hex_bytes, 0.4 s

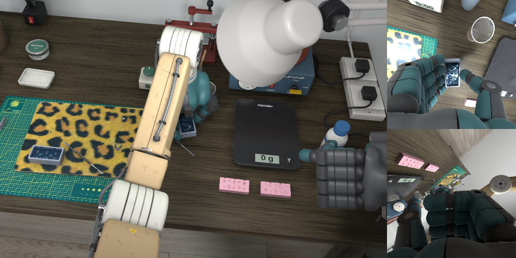R 246 676 413, -90 37 24, -41 -54 -74, 41, tips 0 -96 181, 43 -29 118, 14 -29 118, -14 -29 118, -43 -29 118. L 7 776 621, 4 99 14, 98 -6 17, 35, tips 0 34 180, 43 -27 184, 14 -27 184, -14 -27 184, -43 -27 184. Camera 855, 3 80 60, 100 -4 0

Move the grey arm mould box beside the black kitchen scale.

8057FA80D800800800BC6800800800800800800800800800800800800800800800620C4083F8276FF914DED80081280580080C7FC800800800800800800800800800
